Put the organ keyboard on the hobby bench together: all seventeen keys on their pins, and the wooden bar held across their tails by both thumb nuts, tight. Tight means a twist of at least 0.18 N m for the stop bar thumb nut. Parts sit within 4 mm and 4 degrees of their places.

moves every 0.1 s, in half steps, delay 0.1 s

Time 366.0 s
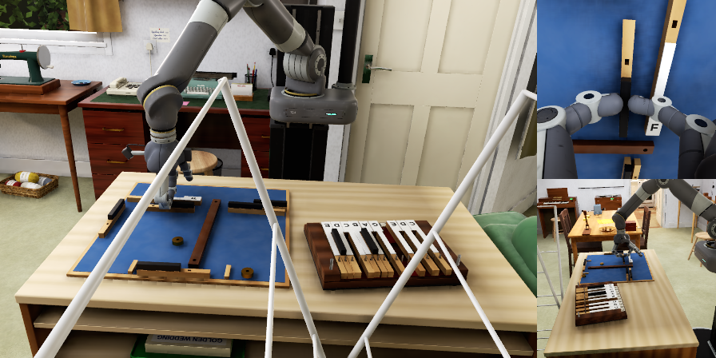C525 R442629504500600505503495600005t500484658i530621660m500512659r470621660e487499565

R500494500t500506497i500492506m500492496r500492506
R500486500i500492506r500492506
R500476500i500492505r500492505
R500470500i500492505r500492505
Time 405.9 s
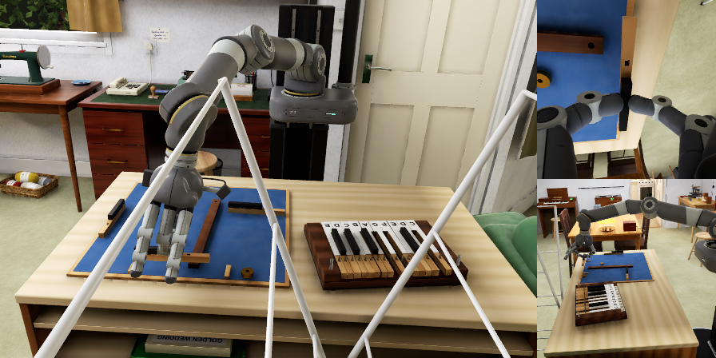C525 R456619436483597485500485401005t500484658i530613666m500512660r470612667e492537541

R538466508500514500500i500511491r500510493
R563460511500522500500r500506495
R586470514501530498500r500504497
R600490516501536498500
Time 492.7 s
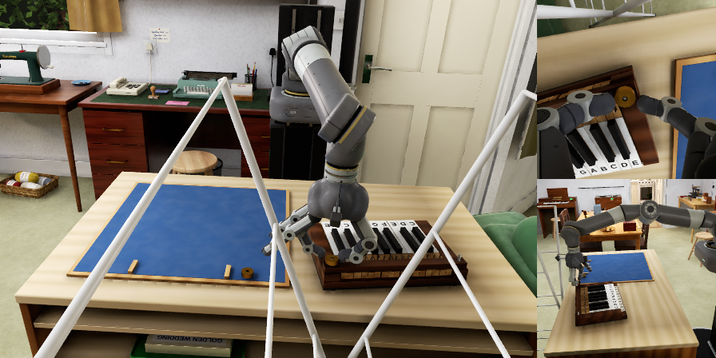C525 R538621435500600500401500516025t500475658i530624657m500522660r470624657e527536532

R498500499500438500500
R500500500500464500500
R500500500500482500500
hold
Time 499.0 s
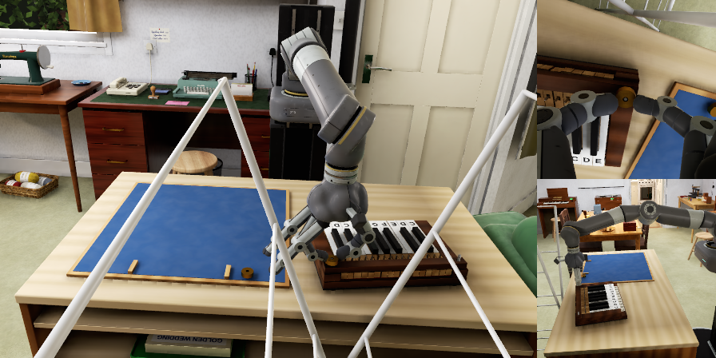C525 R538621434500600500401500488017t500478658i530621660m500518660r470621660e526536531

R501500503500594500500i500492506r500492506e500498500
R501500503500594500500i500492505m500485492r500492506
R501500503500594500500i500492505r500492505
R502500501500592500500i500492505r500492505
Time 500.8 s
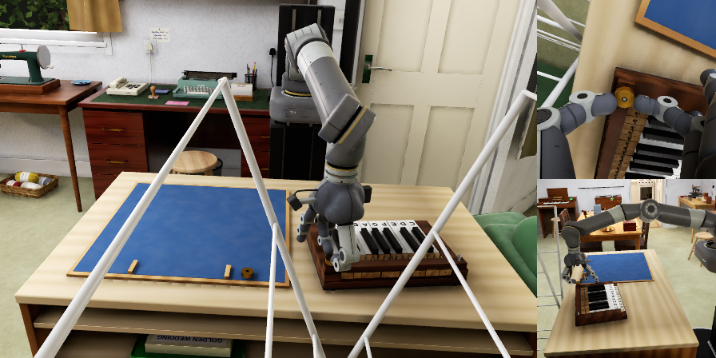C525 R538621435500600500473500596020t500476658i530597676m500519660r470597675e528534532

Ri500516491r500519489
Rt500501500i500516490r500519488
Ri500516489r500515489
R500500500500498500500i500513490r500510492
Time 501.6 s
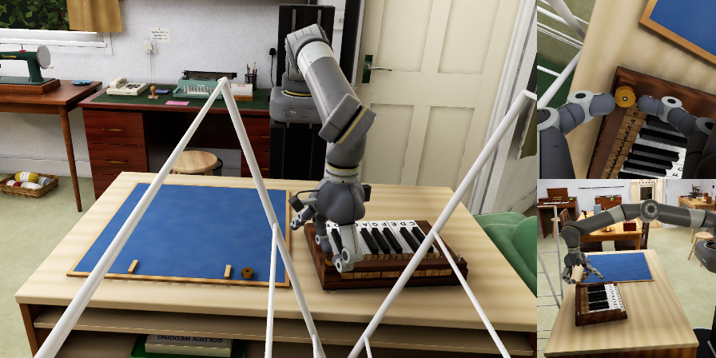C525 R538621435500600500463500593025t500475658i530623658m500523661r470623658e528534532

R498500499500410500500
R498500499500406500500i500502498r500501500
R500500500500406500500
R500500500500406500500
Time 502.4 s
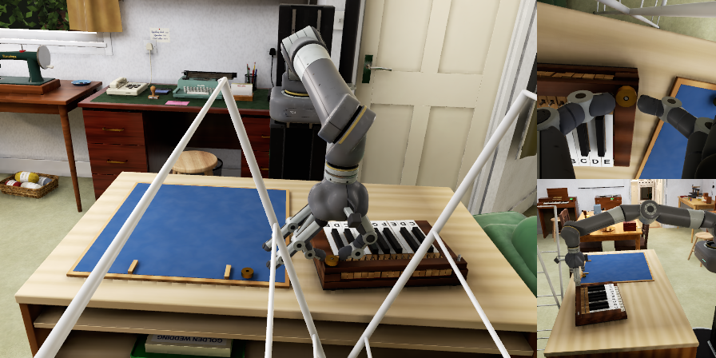C525 R538621435500600500402500482025t500475658i530623659m500523661r470625657e526536532

R500500500500484500500
hold
hold
Rt500504500i500502498m500495500
Rt500505500
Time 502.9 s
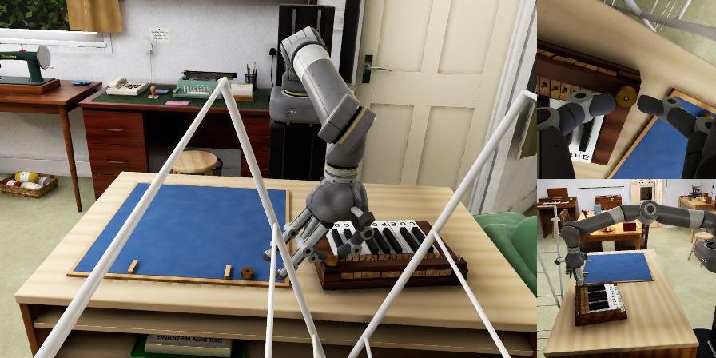C525 R538621435500600500406500465025t500475658i530622659m500523660r470625657e526536532

Rm500494500
Rt500504500m500494500
Rt500500499m500497498
Rt500503497i500500499m500492495r500497503
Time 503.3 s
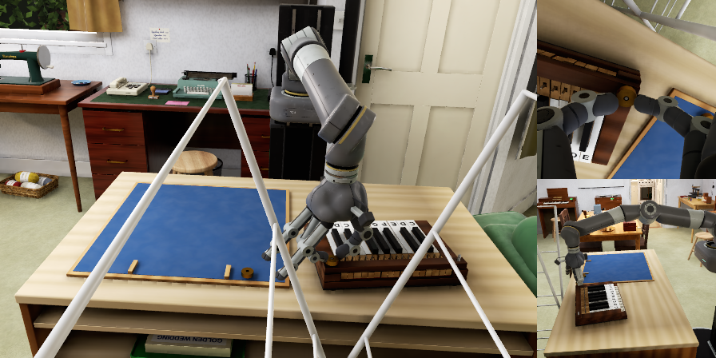C525 R538621435500600500406500465017t500479659i530621660m500519661r470625657e526536532

R501502498t500506495i500497503m500487492r500493506
Rt500508496i500493505m500485492r500492506
Rt500509496i500493505m500484492r500492506
Ri500492505r500492506
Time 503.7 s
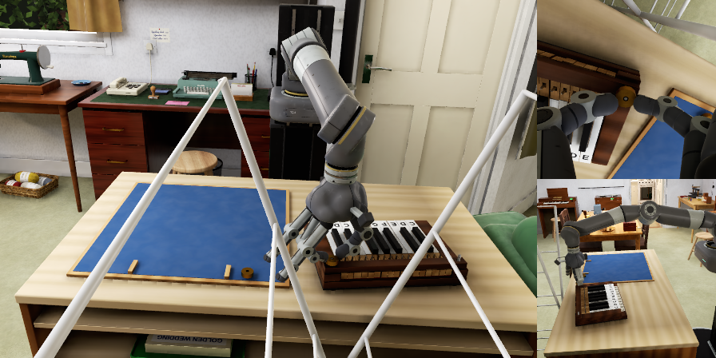C525 R538621435500600500406500466017t500478658i530617664m500518660r470619662e526536531

R500500500500502500500i500492505r500492505
R502500501500512500500i500492505r500492505
R502502501500526500500i500492505r500492505e495504498
R502502501500552500500i500492505r500492505
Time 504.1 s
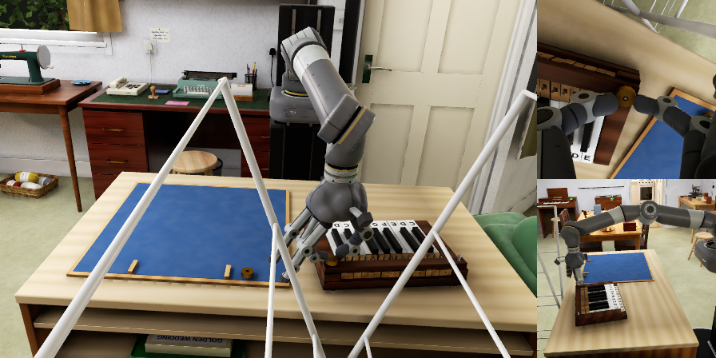C525 R538621435500600500405500470017t500478658i530607670m500518661r470609669e526536531

R500502500500578500500i500494503r500492505
R500502500500592500500r500493504
R500502500500594500500
R500502500500594500500i500497501r500497501
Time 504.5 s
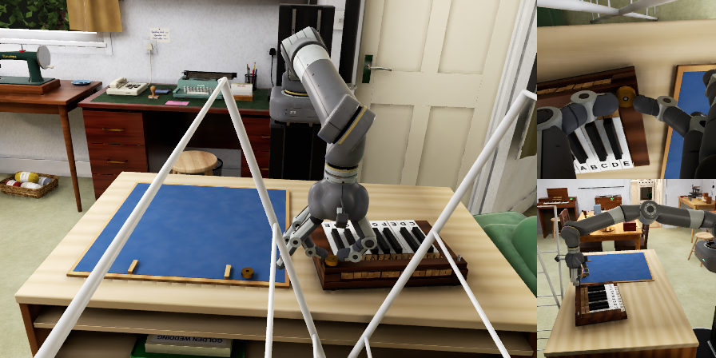C525 R538621435500600500403500523016t500478658i530599675m500518661r470600674e526536531

R500502500500594500500
R500502500500594500500i500497501r500498500
R500502500500588500500r500498501e503500499
R499502502502564501500
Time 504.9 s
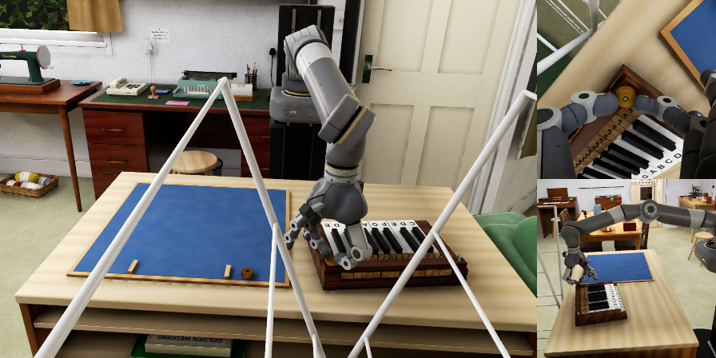C525 R538621435500600500442500582016t500478658i530596676m500518661r470596676e528535532

R499502502502536501500
R499502502500516500500
hold
hold
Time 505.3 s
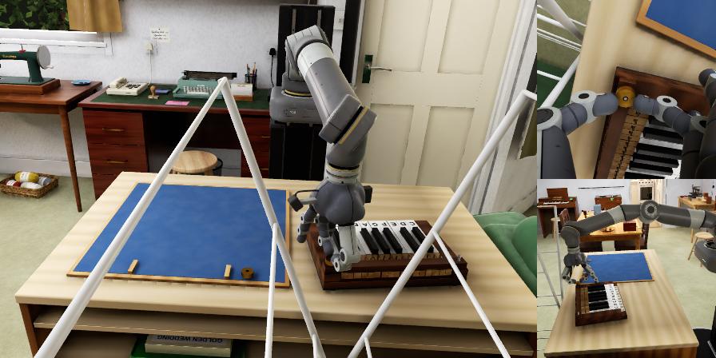C525 R539621435500600500473500596016t500478658i530595676m500518661r470595676e528535532

Rt500507496m500489494
Rt500502499m500496498
Rt500499500m500501500
Rt500498500m500502500
R500500500t500496500m500504500
Rt500496500m500505500
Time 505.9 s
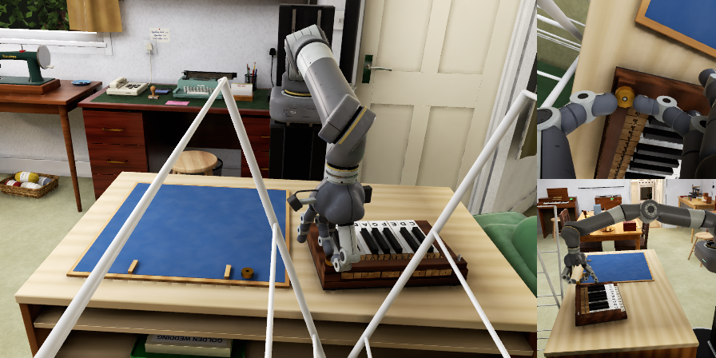C525 R538621435500600500473500596018t500477658i530595676m500518661r470595676e528535532

Rt500498500i500507497m500504500r500507497
Ri500518490r500517491
Rt500501500i500520488r500517490
Ri500518488r500515490
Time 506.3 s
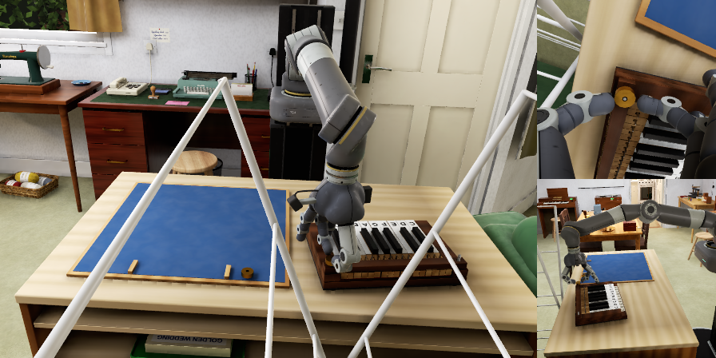C525 R538621435500600500473500596026t500474658i530602673m500523661r470602673e528535532

Ri500513491m500500499r500512491
R498498499500488500500i500509493r500511491
R498500499500472500500r500508493
R500500500500446500500i500503498
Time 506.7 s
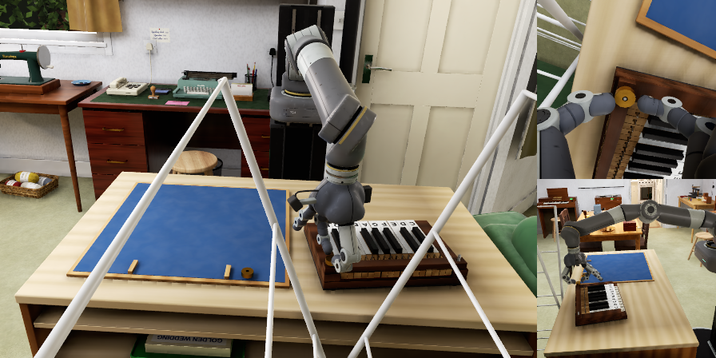C525 R538621435500600500469500595025t500475658i530622660m500523660r470619661e528535532

R500500500500422500500
R500500500500410500500r500501499
R500500500500406500500
R498498499500406500500i500501499e489506500
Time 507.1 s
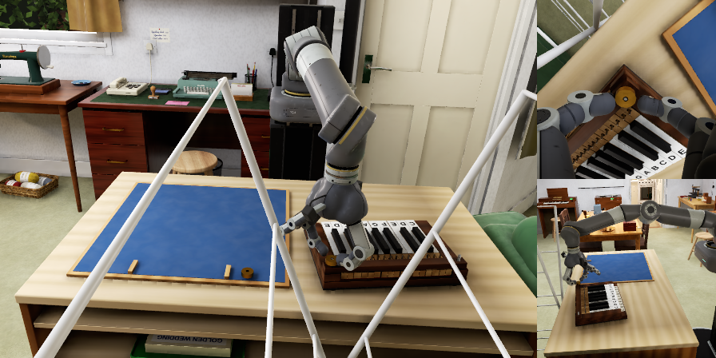C525 R538621435500600500424500565025t500475658i530624658m500523660r470624657e528535532

R498498499500406500500
R498500499500408500500
R502502501500414500500
R502500501500436500500i500502498
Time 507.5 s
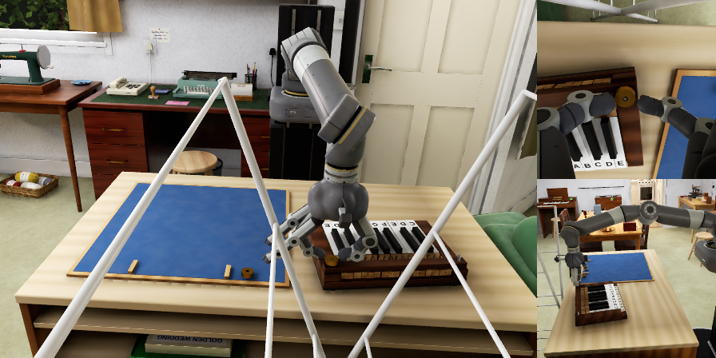C525 R538621435500600500400500498025t500475658i530623658m500523660r470624657e526536531

R500500500500462500500
R498500499500484500500
hold
hold
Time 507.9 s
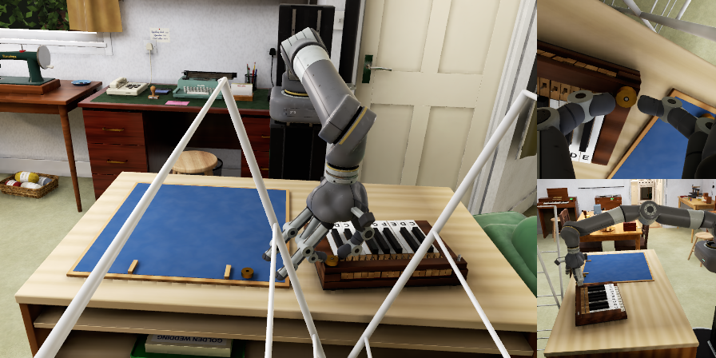C525 R538621434500600500406500465025t500475658i530623659m500523660r470624657e526537531

hold
Rt500505500i500502498m500495500
hold
Rm500495500
Rt500500499m500495500
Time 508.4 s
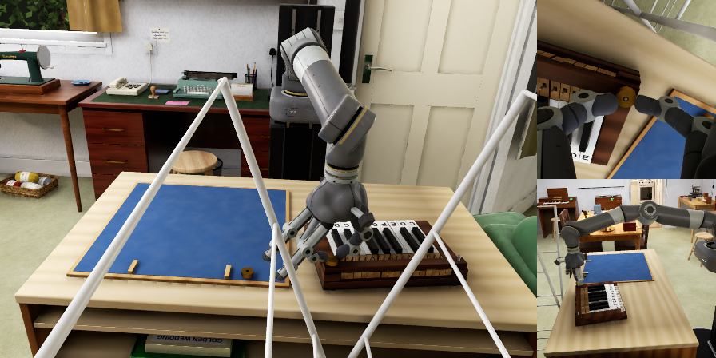C525 R538621434500600500406500465018t500478658i530622659m500519660r470624657e526537531

Rt500500499m500497499
Rt500504497i500499500m500492496r500496504
Rt500508496i500496504m500488493r500493506
R502500501t500509495i500493506m500487492r500493506
Rt500510495i500493505m500485492r500492506
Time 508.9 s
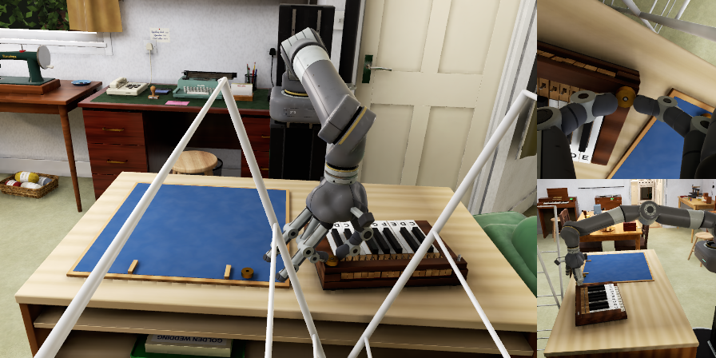C525 R538621434500600500406500465017t500478658i530618663m500518660r470620661e526537531

Ri500493505r500492506
R502500501500506500500i500493505r500492506
R502500501500518500500i500493505r500492505
R502502501500540500500r500492505
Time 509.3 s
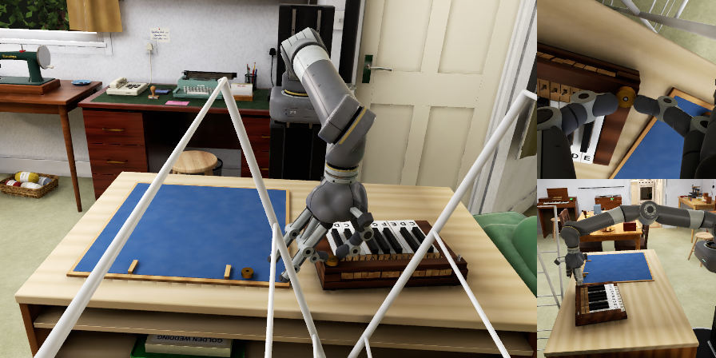C525 R538621434500600500405500469017t500478658i530610669m500518660r470611668e526537531

R501502503500568500500i500498501r500492505
R501502503500586500500i500501499r500492505
R501502503500592500500e497498501
R501502503500594500500i500498501r500497501
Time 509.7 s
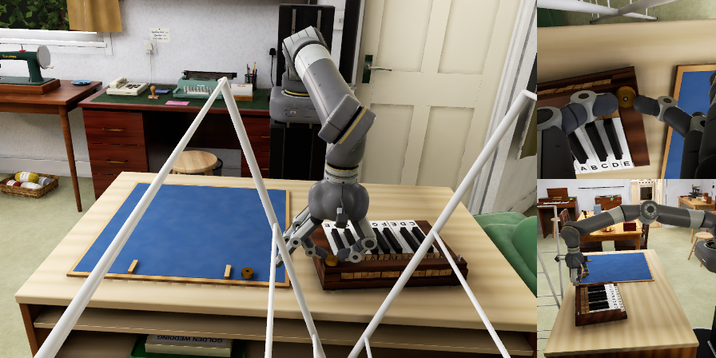C525 R538621435500600500403500523017t500478658i530606671m500518660r470601674e527536531

R501502503500596500500
R502502501500594500500i500496502r500499500
R501502503500592500500i500497502r500497501
R499502502500576500500i500497502r500496502
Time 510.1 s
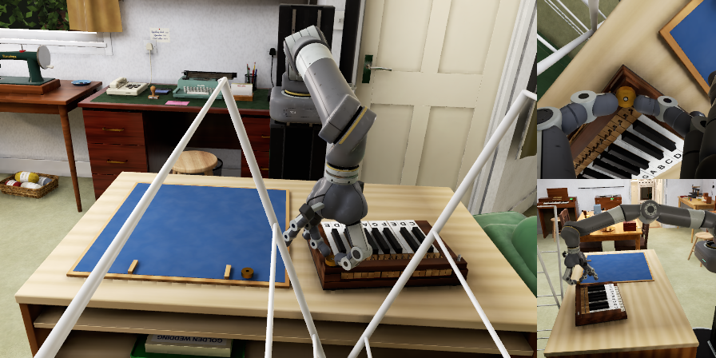C525 R538621435500600500442500582017t500478658i530603673m500518660r470599675e528535532

R499502502500550500500
R499502502500526500500i500499500
R499502502500510500500
hold
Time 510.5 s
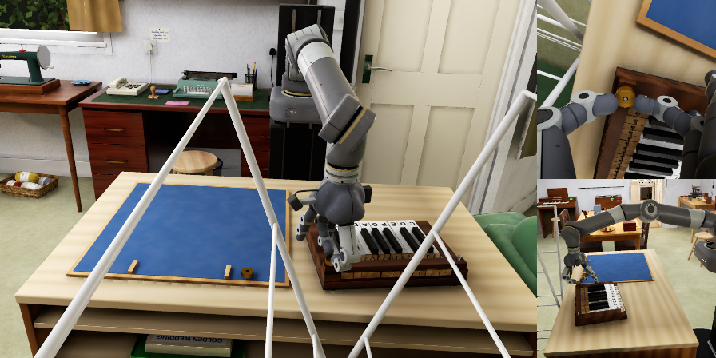C525 R538621435500600499473501596017t500478658i530601674m500518660r470595676e528534532

Ri500498501
Ri500496502
Rt500505498i500498501m500492496
R499500502t500501500i500502499m500499500
Rt500498500m500502500
Rt500497500i500502499m500503500
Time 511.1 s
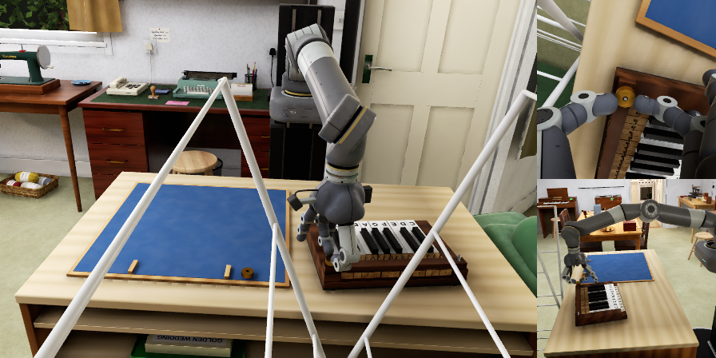C525 R538621435500600499473501596017t500478658i530599675m500518660r470595677e528534532

Rt500496500m500505500
Rt500498500i500506497r500507497
Ri500514491r500517491
Ri500517488r500521487
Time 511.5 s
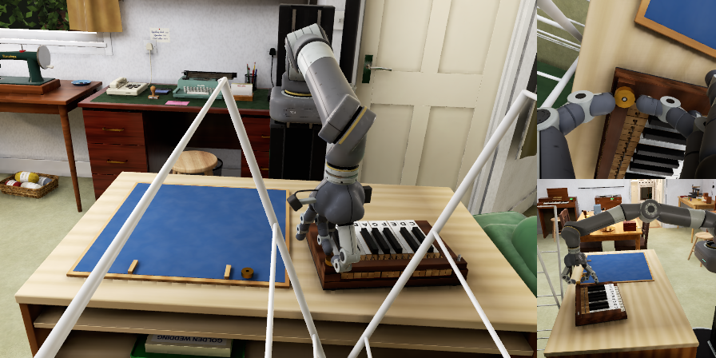C525 R538621435500600500473500596024t500475658i530603673m500522660r470596676e528534532

Ri500515489r500518487
Ri500510492r500511491
R500500500500494500500i500506495r500509493
R500500500500482500500r500506495
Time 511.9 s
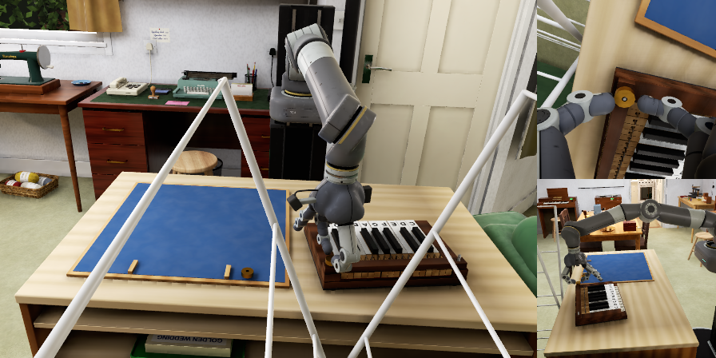C525 R538621435500600500473500596025t500474658i530622660m500523660r470618662e528534532

R500500500500460500500i500504496
R498500499500432500500i500503497e490508498
R498500499500414500500i500503497
R498500499500408500500i500504496r500503497
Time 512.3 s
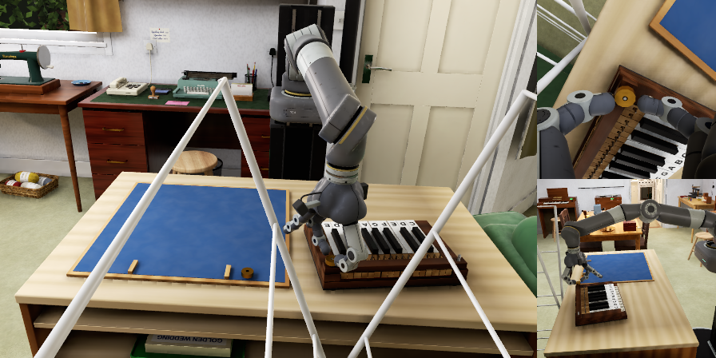C525 R538621435500600500444500583025t500474658i530622660m500523660r470621661e527535532

R500498500500406500500r500503497
R500498500500406500500
R501500498500406500500r500503497
R501500498500408500500r500503497
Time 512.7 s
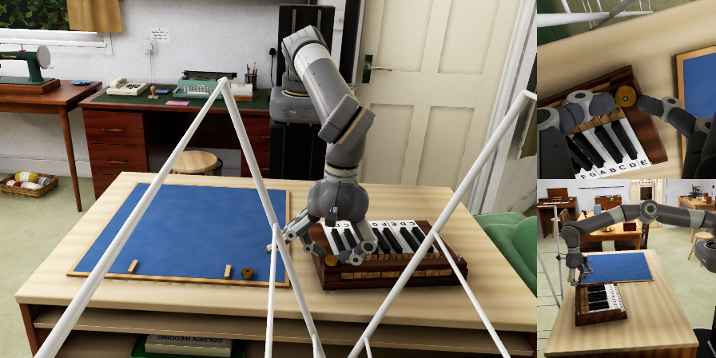C525 R538621435500600500403500525025t500474658i530622660m500523660r470619662e526535532

R500500500500424500500r500506494
R500500500500450500500r500507494
R500500500500474500500
Rr500504497
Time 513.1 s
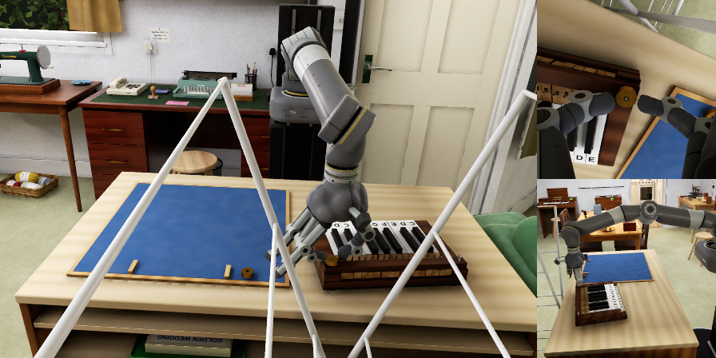C525 R538621435500600500405500469025t500474658i530622660m500523660r470619662e526536531

Rr500503497
hold
hold
Rt500505500i500503497m500495500
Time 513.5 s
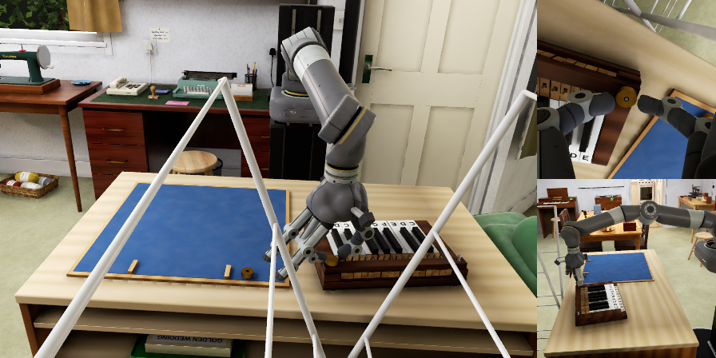C525 R538621435500600500406500465025t500474658i530622660m500523660r470624658e526536531

hold
Rt500505500m500495500
Rt500504500m500495500
Rt500500499m500497499
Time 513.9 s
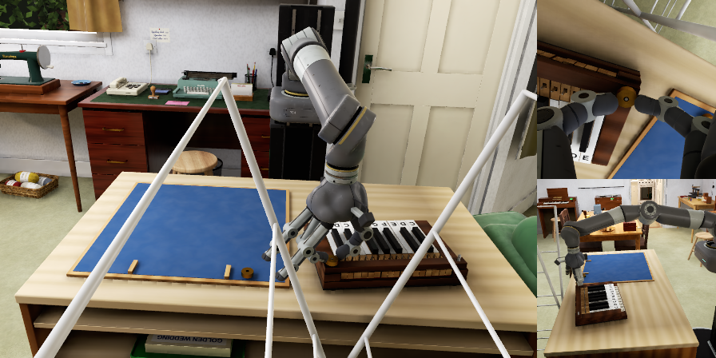C525 R538621435500600500406500465018t500478658i530621660m500519661r470625657e526536531

Rt500503497i500501499m500491495r500495504
Rt500506495i500497502m500486492r500493506
Rt500508495i500494505m500485492r500493506
Rt500509495i500493505m500484492r500492506
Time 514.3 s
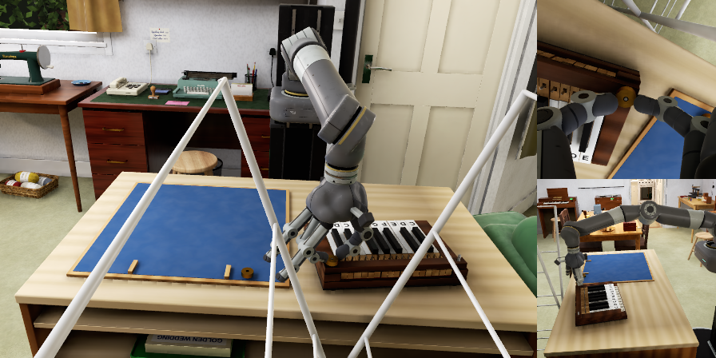C525 R538621434500600500406500466017t500478658i530616664m500519661r470620661e526536531

Ri500495503r500492506
R500500500500506500500i500496503r500492506
R500500500500516500500i500493504r500492505e494504499
R500500500500540500500i500493504r500492505
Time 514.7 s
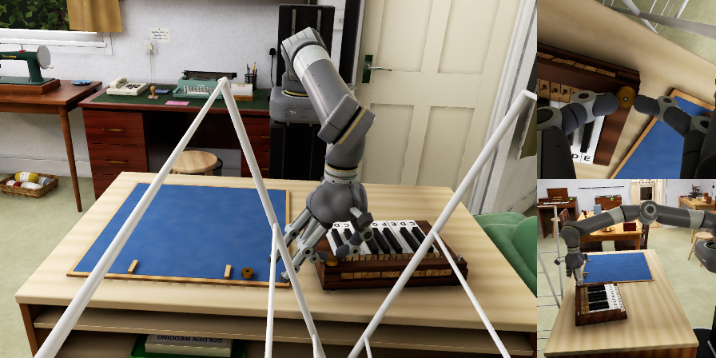C525 R538621434500600500405500469017t500478658i530610669m500518661r470611668e526536531

R499502502500568500500i500496502r500492505
R501502503500586500500i500495503r500492505
R501502503500592500500i500495503r500493504
R501502503500594500500
